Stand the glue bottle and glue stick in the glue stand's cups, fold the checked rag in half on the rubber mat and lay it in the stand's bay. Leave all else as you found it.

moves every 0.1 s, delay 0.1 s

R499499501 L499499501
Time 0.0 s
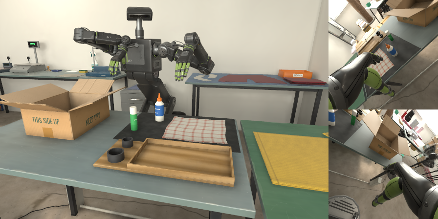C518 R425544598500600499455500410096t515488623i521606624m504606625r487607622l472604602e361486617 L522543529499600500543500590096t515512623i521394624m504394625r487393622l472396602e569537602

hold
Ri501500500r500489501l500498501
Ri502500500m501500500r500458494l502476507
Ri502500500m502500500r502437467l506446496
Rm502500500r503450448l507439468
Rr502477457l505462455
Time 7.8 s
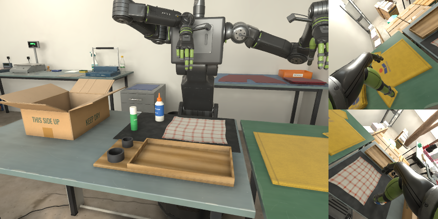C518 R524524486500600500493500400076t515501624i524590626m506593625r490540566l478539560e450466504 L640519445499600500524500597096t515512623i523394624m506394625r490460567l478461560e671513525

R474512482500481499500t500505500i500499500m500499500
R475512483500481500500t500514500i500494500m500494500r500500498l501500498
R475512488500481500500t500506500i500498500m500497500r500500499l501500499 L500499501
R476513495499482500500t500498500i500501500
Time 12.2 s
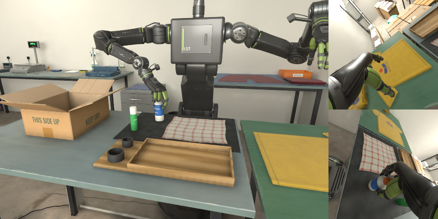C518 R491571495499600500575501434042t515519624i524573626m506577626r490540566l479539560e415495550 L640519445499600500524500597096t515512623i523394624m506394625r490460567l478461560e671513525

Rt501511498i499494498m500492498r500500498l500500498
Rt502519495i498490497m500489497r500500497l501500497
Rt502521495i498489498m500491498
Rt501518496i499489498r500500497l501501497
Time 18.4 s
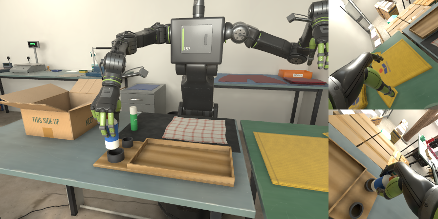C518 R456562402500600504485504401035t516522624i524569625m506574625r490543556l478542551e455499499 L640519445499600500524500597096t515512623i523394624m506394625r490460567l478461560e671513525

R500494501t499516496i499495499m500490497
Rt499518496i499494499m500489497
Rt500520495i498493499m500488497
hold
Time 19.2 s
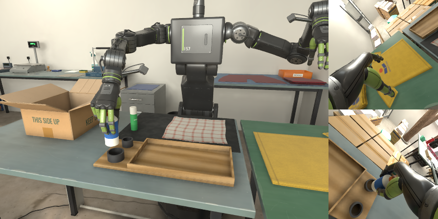C518 R457561402500600504486504401035t515522624i524569625m506574625r490543556l478542551e455498499 L640519445499600500524500597096t515512623i523394624m506394625r490460567l478461560e671513525

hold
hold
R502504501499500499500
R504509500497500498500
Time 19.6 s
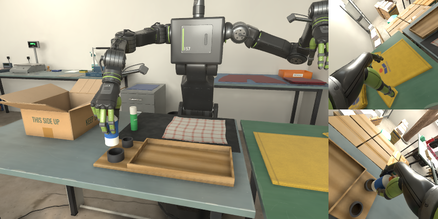C518 R457561402500600504485504401035t515522624i524569625m506574625r490543556l478542551e454497499 L640519445499600500524500597096t515512623i523394624m506394625r490460567l478461560e671513525

R504511500497500497500
R503509501497500498500
R502505501
hold
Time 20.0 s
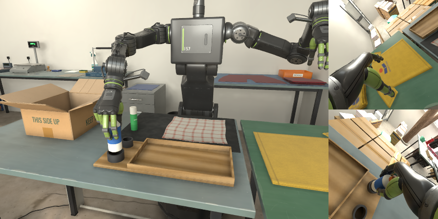C518 R458566401503600500486500401035t515522624i524569625m506574625r490543556l478542551e454501500 L640519445499600500524500597096t515512623i523394624m506394625r490460567l478461560e671513525

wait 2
R500499502
R500500502
R499501502
R499503502
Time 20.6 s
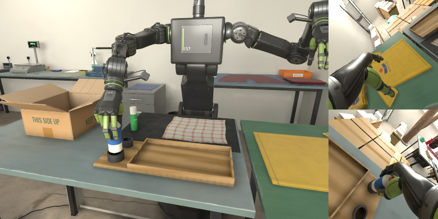C518 R459566401503600500486500401035t515522624i524569625m506574625r490543556l478542551e454501500 L640519445499600500524500597096t515512623i523394624m506394625r490460567l478461560e671513525

R500504502
R500504502
R499503501
R499503501
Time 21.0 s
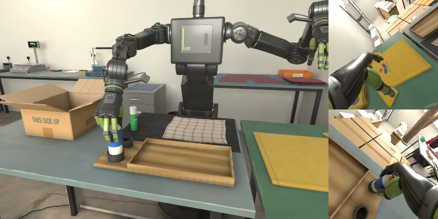C518 R459568401503600500486500401035t515522624i524569625m506574625r490543556l478542551e455502500 L640519445499600500524500597096t515512623i523394624m506394625r490460567l478461560e671513525

R500504501
R500504502
R500504502
R499504502
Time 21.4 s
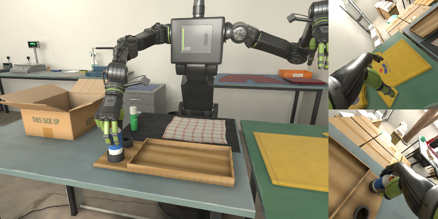C518 R459571401503600500486500401035t515522624i524569625m506574625r490543556l478542551e456504499 L640519445499600500524500597096t515512623i523394624m506394625r490460567l478461560e671513525

R500504502
R500503501
R500503501
hold
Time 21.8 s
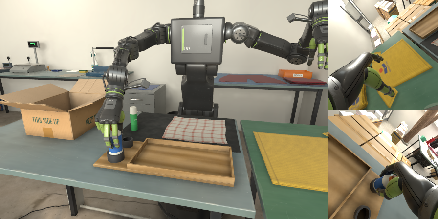C518 R459573401503600500486500401035t515522624i524569625m506574625r490543556l478542551e457505499 L640519445499600500524500597096t515512623i523394624m506394625r490460567l478461560e671513525

hold
R499499502
hold
Rt501520495m500488496
hold
hold
R499500502
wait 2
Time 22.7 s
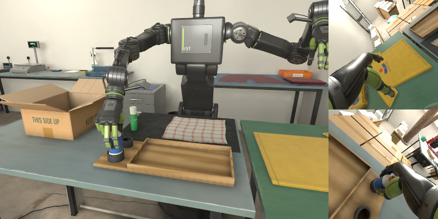C518 R458574401503600500486500401035t515522624i524569625m506574625r490543556l478542551e458506499 L640519445499600500524500597096t515512623i523394624m506394625r490460567l478461560e671513525

Rt501515497i499495499m500491497
R500500502500500499500t500505499i500498500m500497499
Rt500499500i500501500m500501500
Rt500497500i500503500m500503500
Rt500495500i500505500m500505500
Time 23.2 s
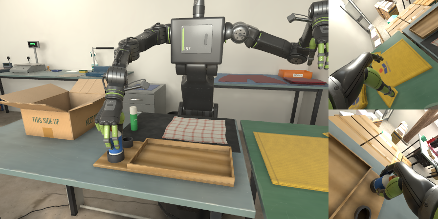C518 R459574401504600500486500401037t515521624i524570625m506575625r490543556l478542551e458506499 L640519445499600500524500597096t515512623i523394624m506394625r490460567l478461560e671513525

Rt500490500i499513500m500510500r500498503l501498502
Rt500492500i500511500m500506500r500499504l500499503
Ri500506500m500502500r500498509l501498506
Rt500499500i500501500r500499505l500500504
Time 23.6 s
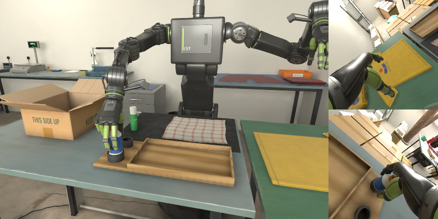C518 R458574401504600500485500401055t515512624i524581625m506584625r490542558l478540553e458506499 L640519445499600500524500597096t515512623i523394624m506394625r490460567l478461560e671513525

Rr500499504l500500502
R500498501r500500505l500500502
R500488501r500500506
R500474501r500500506
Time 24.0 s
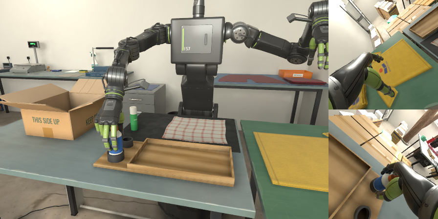C518 R458573401504600500485500401057t515511624i524582625m506583625r490540564l478540557e458506499 L640519445499600500524500597096t515512623i523394624m506394625r490460567l478461560e671513525

R499458501r500500502l501500501e486474501
R499449502r500500499
R499448509r500500498
R500454520r500500498l500499501
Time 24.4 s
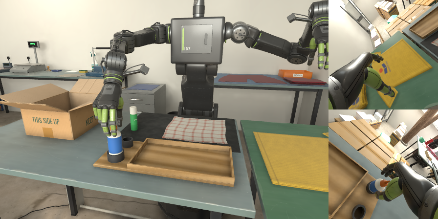C518 R459558401504600499486500401057t515511624i524582625m506583625r490540569l479540559e452496500 L640519445499600500524500597096t515512623i523394624m506394625r490460567l478461560e671513525

R501473535500500501500
R502493549r500500499e461484532 Le501499500
R503504556501500500500
R503506557
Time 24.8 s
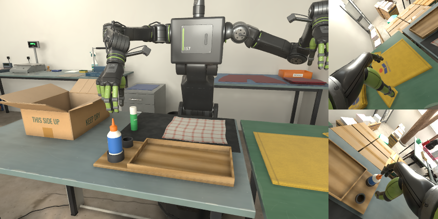C518 R459546415502600499485499401057t515511624i524582625m506583625r490540567l479539560e437487511 L640519445499600500524500597096t515512623i523394624m506394625r490460567l478461560e671513525

R503506556501500500500
R504507556e476499535
R504508556e479499535
R503507555501500500500
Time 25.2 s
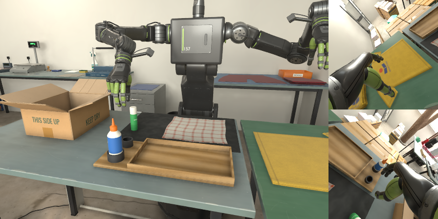C518 R461549439501600499485499401057t515511624i524582625m506583625r490540567l478539560e424486527 L640519445499600500524500597096t515512623i523394624m506394625r490460567l478461560e671513525

R503508554
R503509550
R502513535501500500500
R501514520
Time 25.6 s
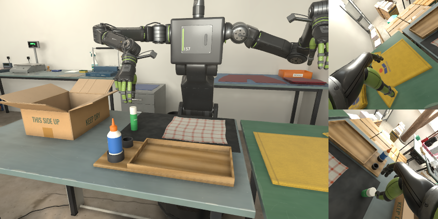C518 R463552461501600499485499401057t515511624i524582625m506583625r490540567l478539560e417487542 L640519445499600500524500597096t515512623i523394624m506394625r490460567l478461560e671513525

R501509509
R500503503
hold
hold
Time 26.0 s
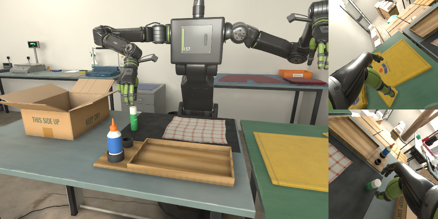C518 R463556466501600500485500401057t515511624i524582625m506582625r490540567l478539560e416489545 L640519445499600500524500597096t515512623i523394624m506394625r490460567l478461560e671513525

R500508501t500501500
R500516501500500501500t500507500i500497500m500497500r500500499l500500499e502503494
R500521501t500503500l501500500
R501520501t500508500i500496500m500496500r500500499l501500499
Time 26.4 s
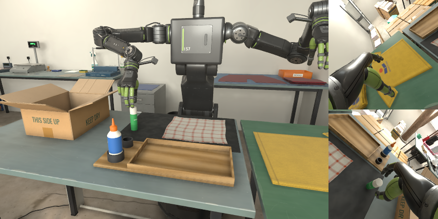C518 R463560466500600501485501401054t515513624i524582625m506582625r490540566l478539560e416490544 L640519445499600500524500597096t515512623i523394624m506394625r490460567l478461560e671513525

R501520502t500499500i500499500m501499500r500500501l501500500
R500515501r500500501
R500508501l500500501
hold
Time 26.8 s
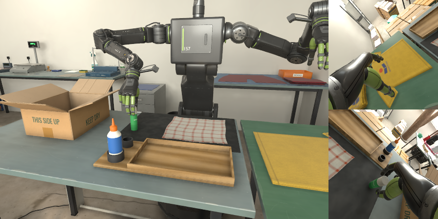C518 R464568466500600500485500401048t515516624i524579625m506579625r490540566l479539559e417494542 L640519445499600500524500597096t515512623i523394624m506394625r490460567l478461560e671513525

Rr500500499
R500499501500499500500
hold
hold
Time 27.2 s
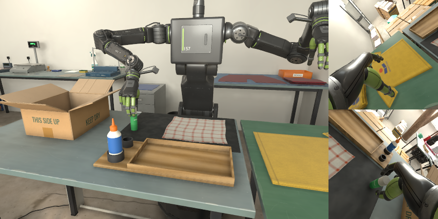C518 R464569466500600500486500401050t515514624i524579625m507579625r490540566l479539560e417494542 L640519445499600500524500597096t515512623i523394624m506394625r490460567l478461560e671513525

R499499501
hold
R499499500
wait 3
Rt500505500i500495500m500495500
hold
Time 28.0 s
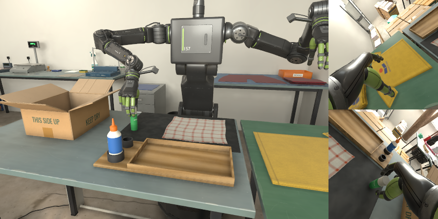C518 R464569466500600500486500401050t515514624i524579625m507579625r490540566l479539560e417494542 L640519445499600500524500597096t515512623i523394624m506394625r490460567l478461560e671513525

Rt500505500i500495500m500495500
Rt500504500i500495500m500495500
Rt500504500i500495500m500496500
Rt500504500i500495500m500496500
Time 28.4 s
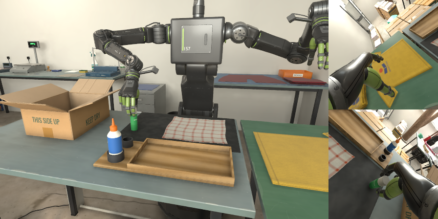C518 R464569466500600500486500401038t515520624i524573625m507573625r490540566l479539560e417494542 L640519445499600500524500597096t515512623i523394624m506394625r490460567l478461560e671513525

Rt500504500i500495500m500496500
Rt499504500i500495500m500496500
R499499501t499504500i500495500m500496500
Rt500504500i500494500m500496500
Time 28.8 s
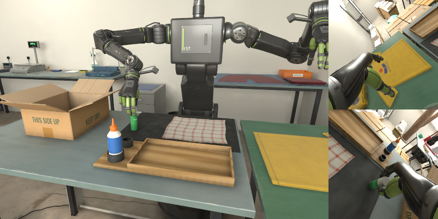C518 R464569466500600500486500401028t515524624i524567626m507568625r490540566l479539560e417494542 L640519445499600500524500597096t515512623i523394624m506394625r490460567l478461560e671513525

Rt500499500i500499500m500495500
Rt501506499i499497499m500498499l500500499
Rt501513497i499495498m499497498r500500497l500500498
Rt502519495i499493498m499496498l501500497
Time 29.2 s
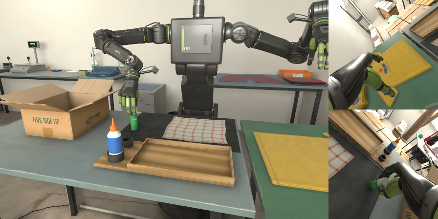C518 R463569466500600500486500401025t515525625i524564626m507565625r490540566l479539559e417494542 L640519445499600500524500597096t515512623i523394624m506394625r490460567l478461560e671513525

Rm499494498r500500497
Rt501516496i499491498m500493498r500500497l501501497
R500492501i498490497r500500497
R500481501r500500497l500500498
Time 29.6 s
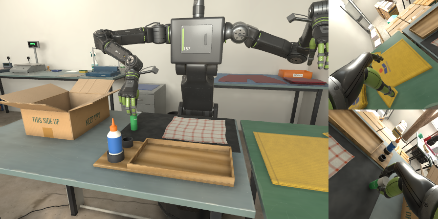C518 R463569466500600501486501401023t515527624i524565626m506566625r490540562l479539556e417494542 L640519445499600500524500597096t515512623i523394624m506394625r490460567l478461560e671513525

R499470495r500500497l500500498
R499464486
R499469472r500501497l500501498e506485482
R499484458e512490470
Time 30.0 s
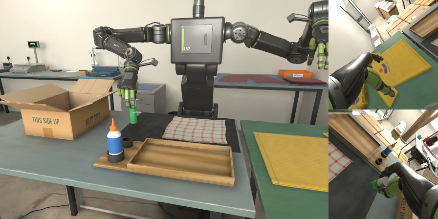C518 R463558463500600500486500401023t515527624i524564626m506565625r490540559l479539553e417490542 L640519445499600500524500597096t515512623i523394624m506394625r490460567l478461560e671513525

R499495450e517495463
R499498447499501500500r500501499l500501499
R499499447
R499500451
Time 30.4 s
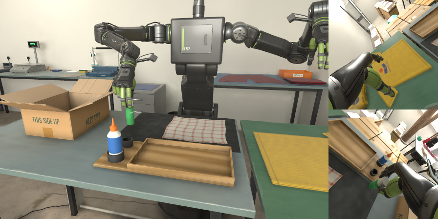C518 R463554442500600501485501401023t515527624i524564626m506565625r490541557l478540552e423487528 L640519444499600500524500597096t515512623i523394624m506394625r490460567l478461560e671513525

R499504461r499502499l500501499
R499511477
R499511491
R498506499
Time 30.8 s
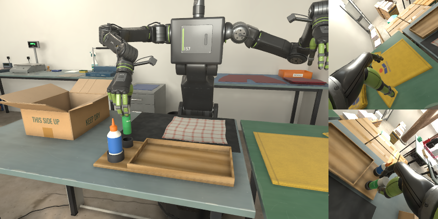C518 R463557425500600501485501401023t515527624i524564626m506565625r490543556l478542551e432490516 L640520444499600500524500597096t515512623i523394624m506394625r490460567l478461560e671513525

hold
hold
R500499501
hold
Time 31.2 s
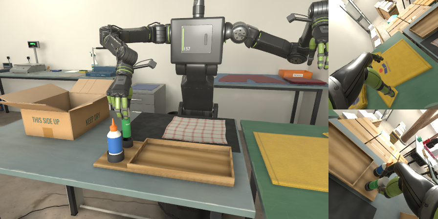C518 R463558425500600500485500401023t515527624i524564626m506565625r490543556l478542551e432491516 L640519445499600500524500597096t515512623i523394624m506394625r490460567l478461560e671513525

hold
R500499501
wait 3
R500502500501500501500
R500505500502500502500
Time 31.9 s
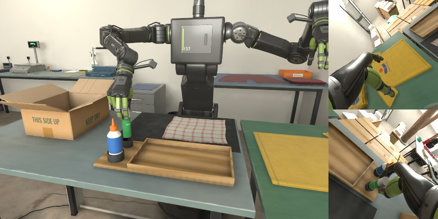C518 R463558425500600500485500401023t515527624i524564626m506565625r490543556l478542551e433491515 L640519445499600500524500597096t515512623i523394624m506394625r490460567l478461560e671513525

R499504500502500501500
Re502496498
hold
hold
